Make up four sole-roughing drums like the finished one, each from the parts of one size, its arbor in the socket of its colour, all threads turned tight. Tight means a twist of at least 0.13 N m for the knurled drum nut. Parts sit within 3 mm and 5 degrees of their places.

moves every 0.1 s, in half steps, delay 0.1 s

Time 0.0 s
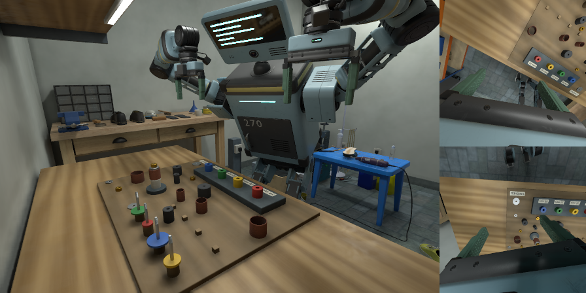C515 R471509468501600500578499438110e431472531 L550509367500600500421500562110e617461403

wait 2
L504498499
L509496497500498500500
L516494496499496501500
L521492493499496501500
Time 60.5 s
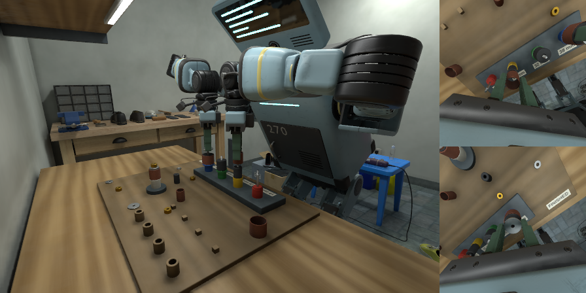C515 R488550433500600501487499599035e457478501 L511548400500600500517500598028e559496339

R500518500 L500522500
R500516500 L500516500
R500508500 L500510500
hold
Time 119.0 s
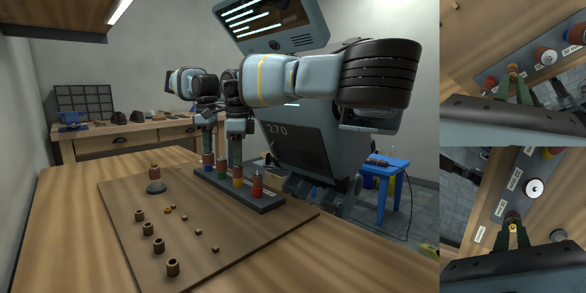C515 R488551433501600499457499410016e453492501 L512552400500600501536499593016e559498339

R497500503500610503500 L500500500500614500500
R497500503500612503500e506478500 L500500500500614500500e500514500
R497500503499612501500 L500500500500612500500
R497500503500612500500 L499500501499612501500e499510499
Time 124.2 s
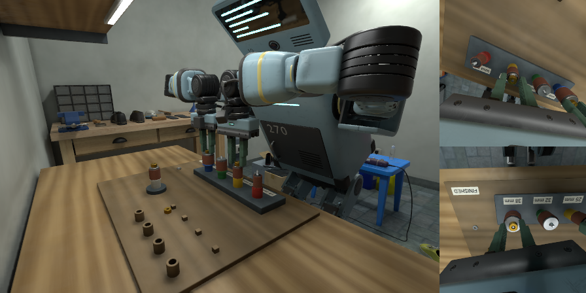C515 R488551433501600500584500446027e452498501 L511552400500600500415500553027e560492340

R500500500500402500500 L499500501500400500500
R501500499500438500500 L500500500500438500500
R500500500500476500500 L499500499500478500500
hold
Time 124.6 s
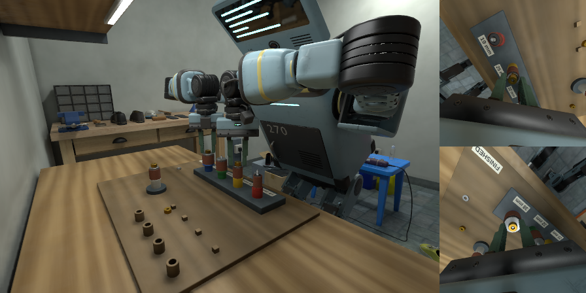C515 R488552433501600500600499501027e451500500 L511553400500600500400500499027e560490341

R500500500500500500483 L500500500500500500483
hold
hold
hold
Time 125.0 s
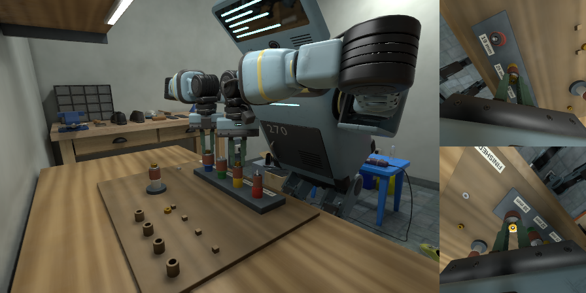C515 R488551433501600500600499501016e451499500 L511553400500600500400500498017e560490341

R500500500500508500500 L500500500500508500500
R500502500500548500500e503490503 L500500500500546500500
R500502500500590500500 L500500500500588500500
R500504500500608500500 L500502500500608500500
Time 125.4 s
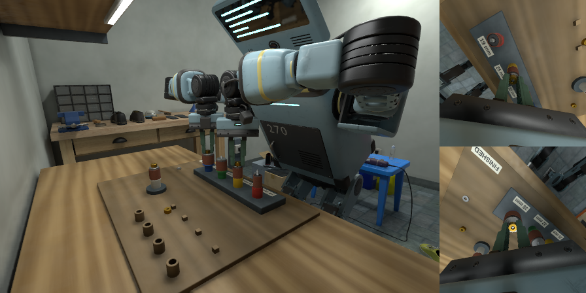C515 R488551433501600500598499478016e452498501 L511553400500600500402500521017e560492340

R499504499500612500500e501488501 L500504500501612499500e499512499
R499506499500614500500 L500504500500614500500
R497506500499614501500 L500506500500614500500
R499508501500614500500e501488504 L499506499499614499500
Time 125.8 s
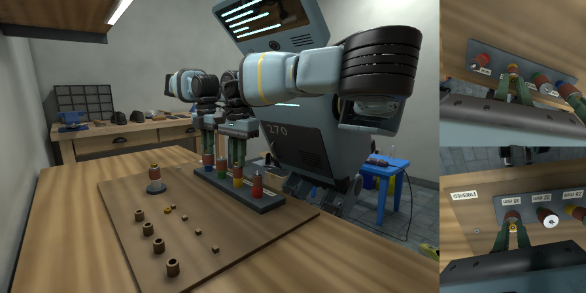C515 R488552433501600500550499413016e452496501 L512553400499600500449500586017e560495340

R499508501500614500500e501486504 L499508499499614499500
R499508501500614500500e501490501 L500508500500614500500
R499508501500614500500e503488500 L500508500500614500500
R499508501500612500500e503488500 L500508500499612499500
